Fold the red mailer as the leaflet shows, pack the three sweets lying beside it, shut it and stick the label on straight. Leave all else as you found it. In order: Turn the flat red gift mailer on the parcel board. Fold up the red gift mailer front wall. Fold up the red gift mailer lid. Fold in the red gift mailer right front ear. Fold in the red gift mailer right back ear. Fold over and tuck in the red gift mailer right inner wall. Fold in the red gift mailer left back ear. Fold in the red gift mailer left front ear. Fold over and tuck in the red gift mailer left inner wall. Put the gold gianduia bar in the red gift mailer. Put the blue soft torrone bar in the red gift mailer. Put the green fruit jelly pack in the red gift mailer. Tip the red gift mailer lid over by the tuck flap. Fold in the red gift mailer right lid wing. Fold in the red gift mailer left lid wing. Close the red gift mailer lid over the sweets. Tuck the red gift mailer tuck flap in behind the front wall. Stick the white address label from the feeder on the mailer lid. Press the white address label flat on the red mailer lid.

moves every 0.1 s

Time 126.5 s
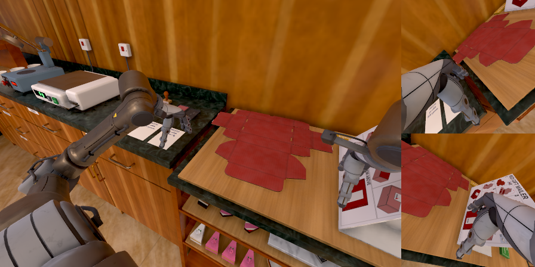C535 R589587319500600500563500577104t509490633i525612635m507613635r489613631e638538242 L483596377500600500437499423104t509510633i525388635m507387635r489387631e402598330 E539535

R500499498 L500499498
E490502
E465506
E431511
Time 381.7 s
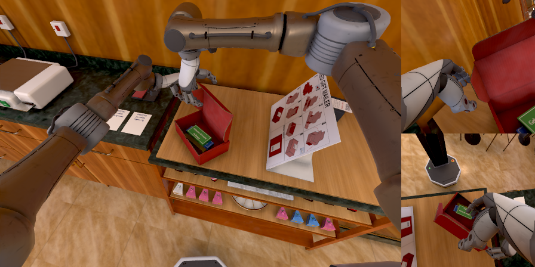C551 R510601378557575533438566457075t511506634i525596635m507596635r489597631e571537334 L492635417553585505428548450049t513482634i525417635m506417636r489416631e430586320 E498550

R514489494501491508500
R526478489502483515500
R535476486502480518500
R537480486501479518500e563500480
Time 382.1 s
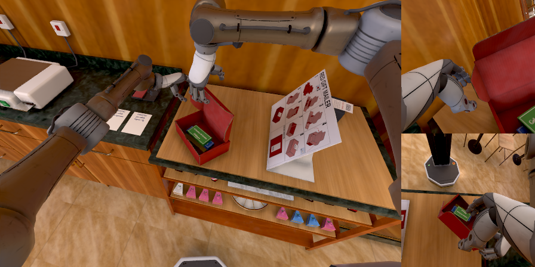C551 R516596375540581542437558448075t511506634i525596635m507596635r489597631e591536329 L492635417553585505428548450049t513482634i525417635m506417636r489416631e430586320 E498550

R535487488500479518500
R533494490499479518500
R531504492498480518500
R528512492497480518500
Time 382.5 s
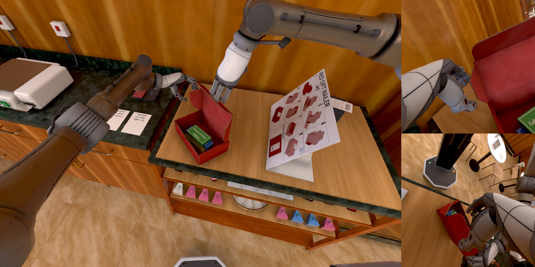C551 R529592371498587549445540427075t511506634i525596635m507596635r489597631e614540319 L491635417553585505428548450049t513482634i525417635m506417636r489416631e429585321 E498550

R525520493496479518500
R522526494496479518500
R519531496495480517500
R516534497494480516500
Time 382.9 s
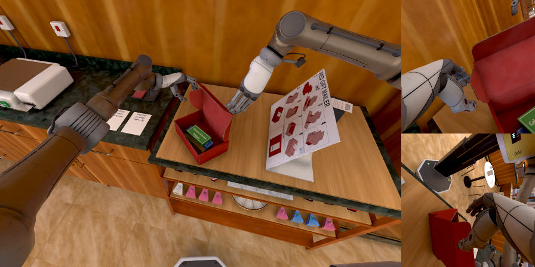C551 R538603368461584537462522410075t511506634i525596635m507596635r489597631e624553312 L491635417553585505428548450049t513482634i525417635m506417636r489416631e429585321 E498550

R514538498493480515500e491533503
R511541498493481514500e484532507
R505540497494484511500e479530510
R497536497496489508500
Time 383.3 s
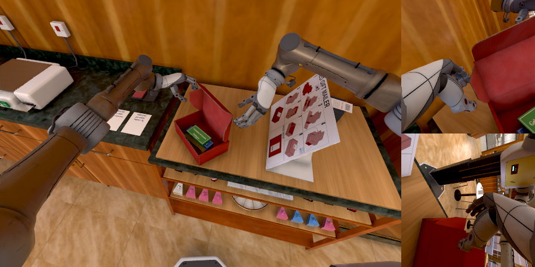C551 R542620367436576514485506401075t511506634i525596635m507596635r489597631e620567312 L491635417553585505428548450049t513482634i525417635m506417636r489416631e429585320 E498550

R487530497498494504500
R481524496
R486512497
R495503498
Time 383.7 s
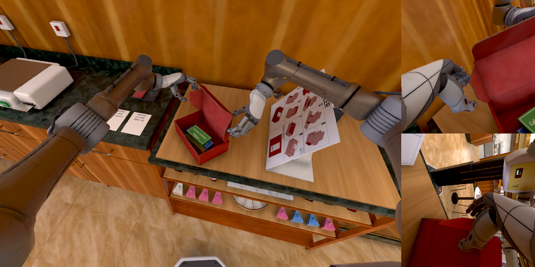C551 R536630366433573509490503401075t511506634i525596635m507596635r489597631e614574314 L492635417553585505428548450049t513482634i525417635m506417636r489416631e429586320 E498550

hold
R500499499500500500500
hold
hold
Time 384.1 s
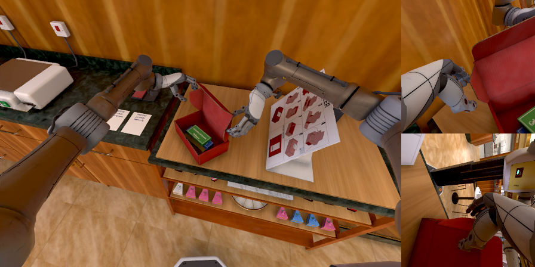C551 R536631366433573509490503401075t511506634i525596635m507596635r489597631e614574315 L491635417553585505428548450049t513482634i525417635m506417636r489416631e429585320 E498550

hold
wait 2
R498498499
hold
hold
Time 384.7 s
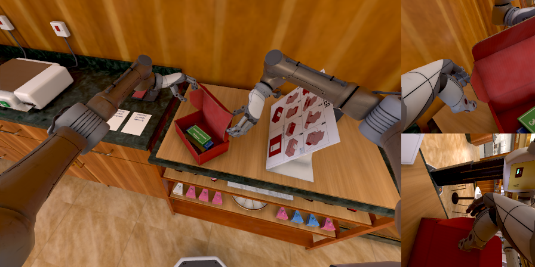C551 R536630366433573509490503401075t511506634i525596635m507596635r489597631e613574315 L491635417553585505428548450049t513482634i525417635m506417636r489416631e429585320 E498550

hold
R493499504 L495497488501497499500
R487499509 L491496477502494499500
R483499509 L490497474501494498500
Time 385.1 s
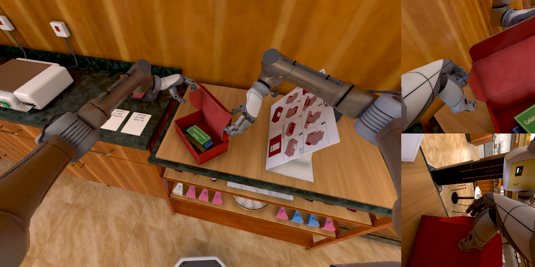C551 R533630368433573509490503400075t511506634i525596635m507596635r489597631e610575316 L489635413553585509430549447049t513482634i525417635m506417636r489416631e418591315 E498550

R484498508 L494497478501496498500
R488499508501501499500 L500498484
R491500507501501498500 L503499488
R490501503502500497500r499498500e487495508 L501500490499500500500
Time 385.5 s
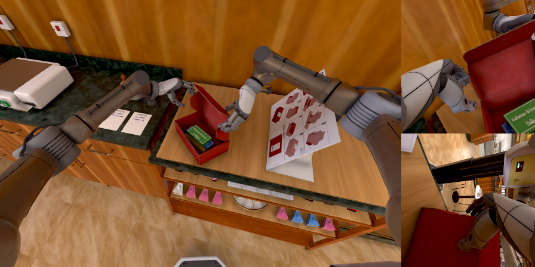C551 R528630372434574509490504401075t511506634i525596635m507597635r489598631e605575320 L489634407553584511433550445049t513482634i525417635m506417636r489416631e410595309 E498550

R488501499504500494500m500499500 L497501490498500501500
R485501494507500491500 L492503490498500503500i500499500
R483503490508500488500r501499500 L488505490497500504500
R484507489508501487500m499499500 L487507490496500504500
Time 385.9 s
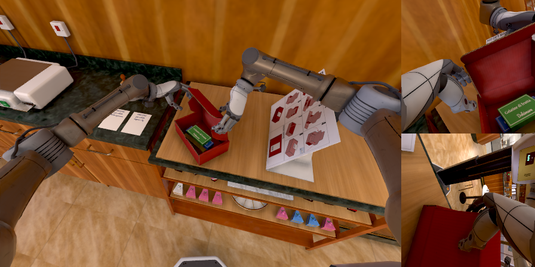C551 R522632371444581515492513401075t511506634i525596635m507597635r488596631e603571322 L486636403550586509431546443049t513482634i525417635m506417636r489416631e405594307 E498550

R485510490508501488500 L487509490496501504500i500499500
R486512491507500489500 L487511491496501505500
R488513492506500490500m500498500 L489511492496500505500
R490513493505500492500 L491510493497500505500
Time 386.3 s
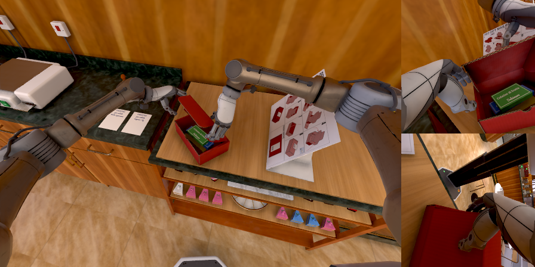C551 R518636368456587523494523403075t511506634i525596635m506597635r488597631e600570324 L481640400545589504429539441049t513482634i524416635m506417636r489416631e402594306 E498550

R492512494504500494500 L492510493497500504500i501500500
R494510494503500496500 L494510494497500504500
R495510494502500498500r501499501 L495511495497500504500
R495510495500500500500t500501500 L496511495497500504500
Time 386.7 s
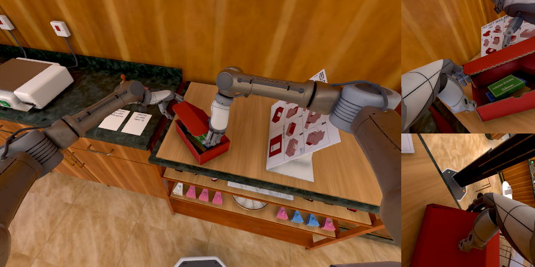C551 R514641366464589528496529404075t511505634i525596635m506596635r488597631e598572324 L477646398540592500427532439049t513482634i525416635m506417636r489416631e401593306 E498550

R496509495499500502500t500502500r501499500 L497511496497500504500
R497508495497500505500e497507499 L497511496498501504500
R498507494494500509500t500503500 L498510497498501503500
R498506494492500512500 L497506500498500503500
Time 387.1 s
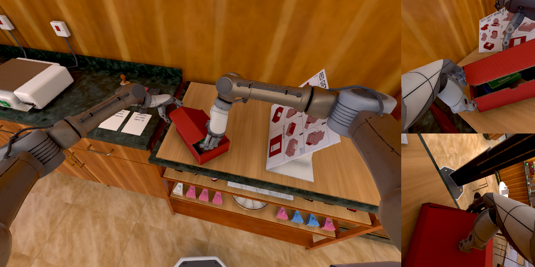C551 R512645364459588525495526403076t511504634i525596635m506596635r489596631e598575323 L475651397535594496425525439049t513482634i525416635m506417636r489416631e402594306 E498550

R498505494492500514500t501504500 L496500505
R498505494491500515500t501505501 L494491511
R498505494490500516500t501506501 L494480516502501501500
R497505495490500516500t501507501 L501459518506502504500
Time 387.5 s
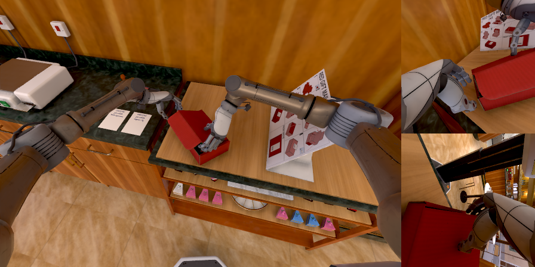C551 R510648362439578513490510401078t511502634i525596635m506597635r489596631e599583320 L472649401533594495424523439049t513482634i525416635m506417636r489416631e405591309 E498550

R496505495490500515500t501506501i500499500 L509441516509503507500e501467518
R497504495491500514500t501512501i499495501m500496500r499499500 L514428514511504509500
R498503496493499511500t501520500i499490500m500494499r499498500 L516427512511505510500
R502500499499499501500t501526498i499487499m500493499r500497500 L513446507508504507500
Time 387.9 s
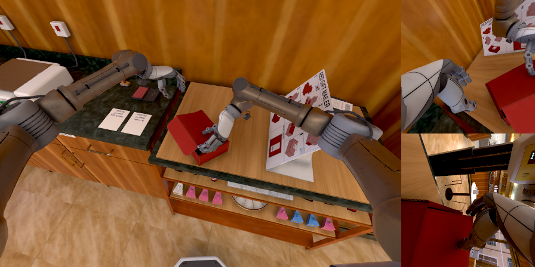C551 R509649360425566505490496401067t512510635i524591636m506595635r489596631e596590317 L477621409521597507418522447049t513482634i525416635m506417636r489416631e404576316 E498550

R507496501505500491500t500516499i500493500m500496500e503486506 L508469504504502504500
R510491503510500483500t500510498i500492499m500491500 L502487501
R512489505512500480500t499499500i500495500r500499500 L500495499501500500500
R514490505513500479500t498487501i501505500m500498500r500495500
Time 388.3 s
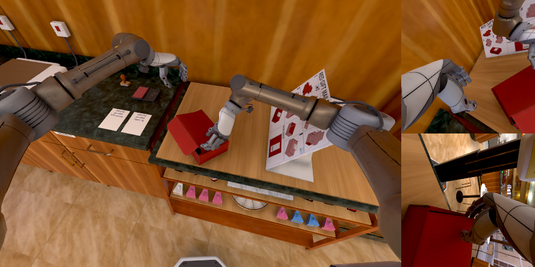C551 R513647362440579513491510401041t515527633i524580635m506587635r489594631e600582319 L479613411517598511417521449049t513482634i525416635m506417636r489416631e404571317 E498550

R516492505512500480500t497483501i501512500m500505500r500499500
R521500506509500485500t497484500i500513500m500511500r500504500
R528508506505500491500i500508500m500510500r500506500e507493499
R533515505t499495500i500504500m500505500e510499495
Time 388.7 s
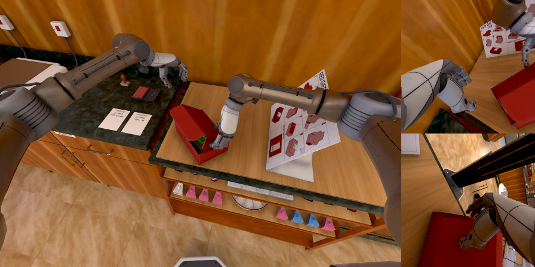C551 R523648365458588525495525403071t512508634i525594635m506596635r489595631e604575320 L479613411518598511417521449049t513482634i525416635m506417636r489416631e405571317 E498550

R534517505500500501500m500501500
R525520503498500503500m500499500
R513522500497500504500
R503522498497500505500
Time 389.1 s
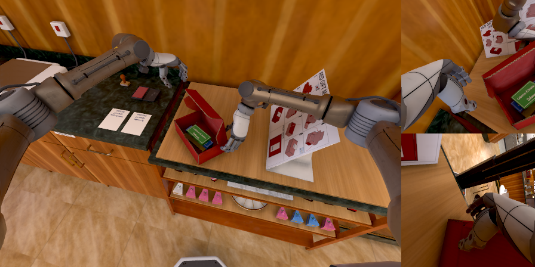C551 R534656367455587522494522403074t511506634i525596635m506596635r489597631e607579317 L479613410518598511417521449049t513482634i525416635m506417636r489416631e404571317 E498550

R498521498497501506500
R497513498
R499504498499500501500
hold
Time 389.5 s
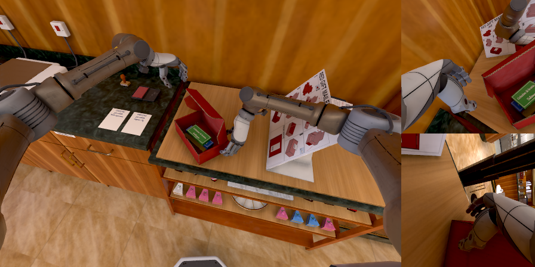C551 R533663367451585520493518402074t511506634i525596635m506596635r489597631e605584316 L479613410518598511417521449049t513482634i525416635m506417636r489416631e404571317 E498550

hold
hold
hold
R500499499 L500500499
L500500500
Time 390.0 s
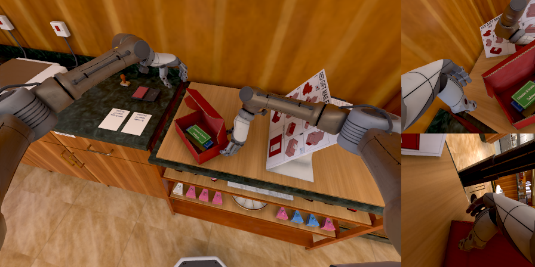C551 R533662367451585520493518402074t511506634i525596635m506596635r489597631e605583316 L479613411518598511417521449049t513482634i525416635m506417636r489416631e404571317 E498550

R500499499
hold
R500499499
hold
R507488499500500501500 L499511501499499495500
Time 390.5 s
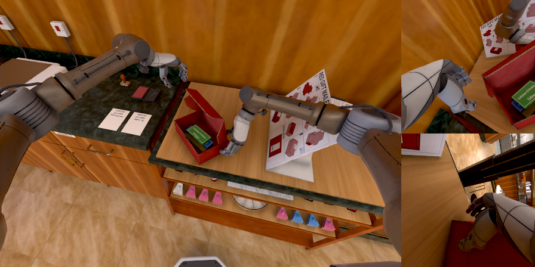C551 R533662367451585519493518402074t511506634i525596635m506596635r489597631e605584316 L479614411519598511417522449049t513482634i525416635m506417636r489416631e405571317 E498550

R520468500 L499531507497498485500
R523453500499500502500e521474498 L500544508496497480500
R515448499498500502500e517472499 L501544505496497481500
R503448496498500502500e510475502 L502536499497498485500
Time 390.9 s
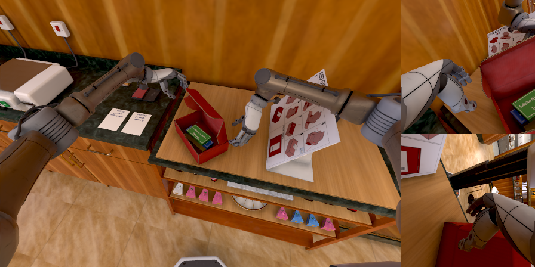C551 R541646367449584519492517402074t511506634i525596635m506596635r489597631e614574314 L480629414541591507426538445049t513482634i525416635m506417636r489416631e411584316 E498550

R491450492499500502500e505477504 L503527490499498491500
R484459490499500502500 L502516488500499496500
R482473490 L500505492
R482492492
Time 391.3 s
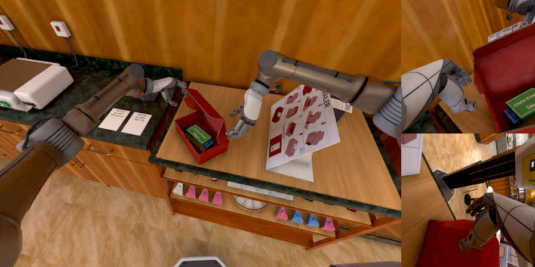C551 R536629364447583519491516402074t511506634i525596635m506596635r489597631e617566315 L481637411549587506430543443049t513482634i525416635m506417636r489416631e413591313 E498550

R480508496 L500499499
R483513498
R491507498
hold
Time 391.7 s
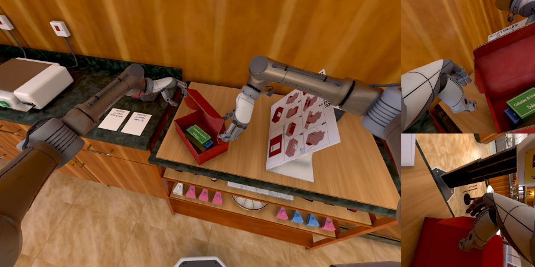C551 R529632363447583518491516402074t511506634i525596635m506596635r489597631e613569316 L481637411549587506430543443049t513482634i525416635m506417636r489416631e413591313 E498550

hold
hold
hold
R494500505 L501500492
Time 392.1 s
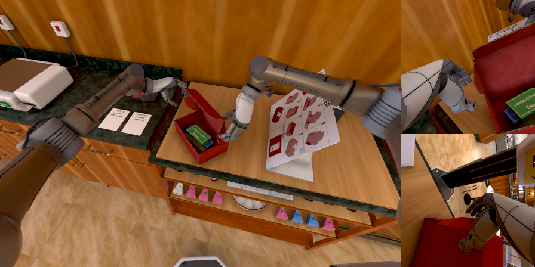C551 R529632363447583518491516402074t511506634i525596635m506596635r489597631e613569317 L481637411549587506430543443049t513482634i525416635m506417636r489416631e412591313 E498550

R488499510 L503500485
R486499511 L502501484
R488499510500500500500 L502499486
R490499508r499499500 L502499488e495500497
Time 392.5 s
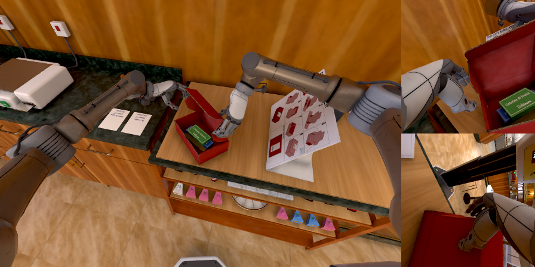C551 R524632368447583517492515402074t511506634i525596635m506596635r489598631e607570320 L483638405548587506430543443049t513482634i525416635m506417636r489416631e408594309 E498550

R492498507500501501500 L503499490i500501500
R492500505501501500500r499498500 L503499491
R492502502502500498500r500498500 L501500492
R491504498503500495500 L498501494499500501500
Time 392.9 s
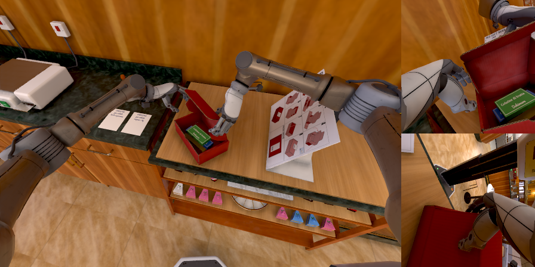C551 R520633370448583519492517402074t511506634i525596635m506597635r488597631e603570322 L483638403548587506430543443048t513482634i525417635m506417636r489416631e404594307 E498550

R491505495504500494500 L496502495
R492507494504500493500e491497505 L495503496499500502500i500499500
R493508494504500493500e491496505 L495504495498500502500
R493508495504500494500 L495505495498500503500
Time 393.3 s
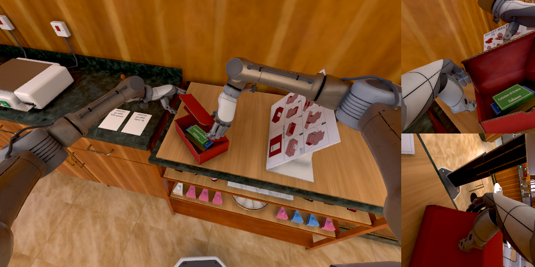C551 R517636369456587523494523403075t511505634i525596635m506596635r488597631e601569324 L481640401546589504429539442048t513482634i525417635m506417636r489416631e403593307 E498550

R493509495504501495500r501498500 L494507495498500503500
R494510494504500495500 L494508494497500503500
R494510494503500495500r502498500 L493510494497500504500i500498501
R494510495502500496500 L494511494497501504500
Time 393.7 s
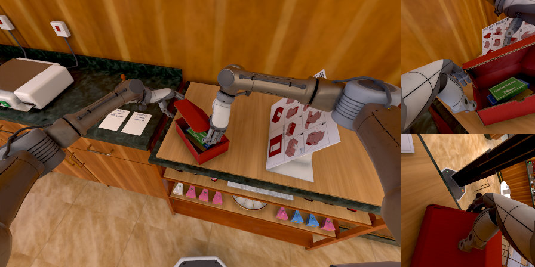C551 R515641367463589528495528404075t511505634i525596635m506596635r488598631e598570325 L477645399541591500427533440049t513482634i524416636m506417636r489416631e402593307 E498550

R494510495r502497501 L495511495497501504500i500499500
R495511495500500500500t500502499 L495512495497500504500
R496511495499500501500 L496512496497500504500
R498506496t501503500 L498507497498500503500i501500500
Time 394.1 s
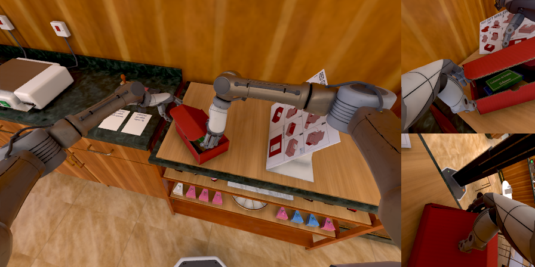C551 R512645365463589528495528404076t511504633i525596635m506596635r490597632e596572325 L475650398536593496425527439049t513482634i524416636m506417636r489416631e403593307 E498550

Rr500497500
Rt501504500 L500499498
Rr499497499
Rt501504501
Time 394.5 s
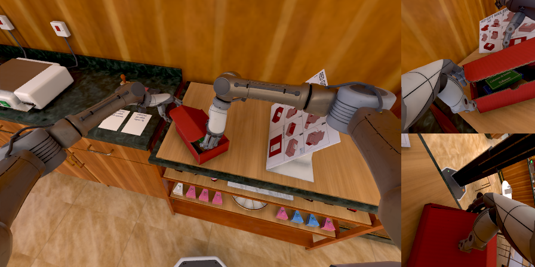C551 R512645365463589528495528404075t511505633i525596635m506596635r489596631e596573325 L475651398536593496425526439049t513482634i525415636m506417636r489416631e403593307 E498550

R500500499 L500498499
R500500498499500501500t501504501 L497496504i501501500
R500500498499500502500 L494494510
R499501498499500502500r501500500 L492491513500500501500i500501500
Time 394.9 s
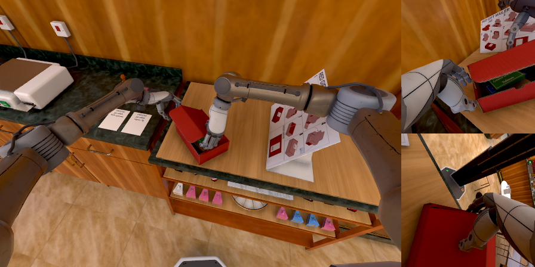C551 R512645365461588527495527404075t511505634i525596635m507597635r488595631e596573324 L473649401536593496425526439049t513482634i526416636m506417636r489416631e404592308 E498550

R499501498499500502500 L492486512502501503500
Rm500498500 L494471508506503507500e497479509
R500500498499500501500t501505500r500501500 L496455504509504510500e487472507
Rr500502500 L499450497511504510500e481473502
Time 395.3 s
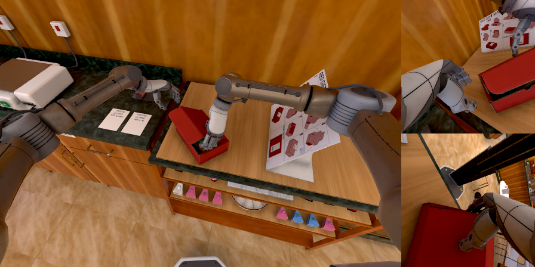C551 R512646364460588526494526404075t511505634i525596635m507597635r489596631e597574324 L470636405525597504420523445049t513482634i525417636m506417636r489416631e402584311 E498550

L504455489511504508500
Rm499497500 L513471476508503503500
L521488463505501499500
L526498455504501496500
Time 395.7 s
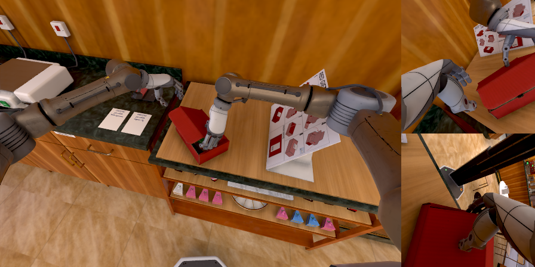C551 R512646365460588526494526404074t511506634i525596635m506597635r489597631e597574324 L475625396521597513417525450049t513482634i525417636m506417636r489416631e391580307 E498550

L528501454503501494500
L529504453502500494500
L529506453502500494500
Rm500497500 L529507454503500494500
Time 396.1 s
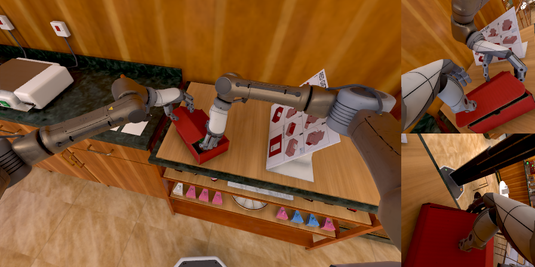C551 R512646365460588526494526404074t511506634i525596635m506597635r489597631e597574324 L488627375529594518420534451049t513482634i525417636m506417636r489416631e387591297 E498550

L527508457503500495500
L520509469502501496500
Rt501504501 L512510482502501496500
L506511493502500496500
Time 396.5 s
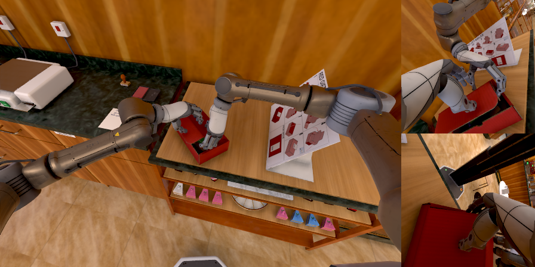C551 R512646365460588526494526404074t511506634i525596635m507596635r489597631e596574324 L496630364534591521421540453049t513482634i525417636m506417636r489416631e389603289 E498550

L502511498501500497500
L501510499501500497500
L501509499502500497500
Rt500502500 L501505499
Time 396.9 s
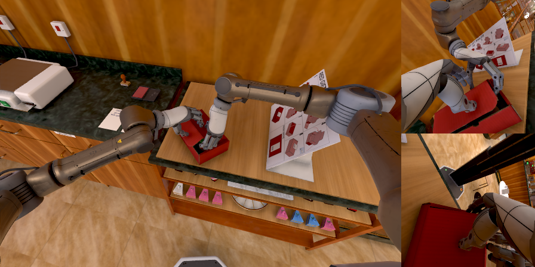C551 R512646365460588526494526404073t511507634i525596635m507596635r489597631e596574324 L496634364538589523423545454049t513482634i525417636m506417636r489416631e390608286 E498550

hold
Lt500501499
Rt500501499
hold
L500500499
R504498499501500499500t500499500
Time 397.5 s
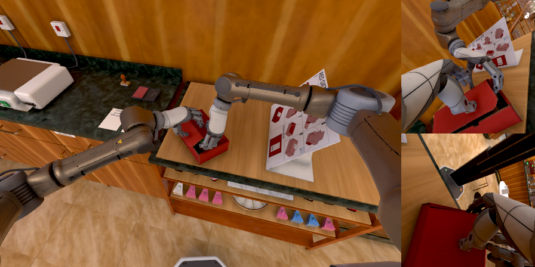C551 R512646365460588526494526404072t512508634i525596635m507596635r489597631e596574324 L496635364539589524424545454049t513482633i525417636m506417636r489416631e390608286 E498550

R510496500502500497500
R515495501502500496500t500498500
R518496501502501496500 Lt500500501
R522501502e509494498 L501499499
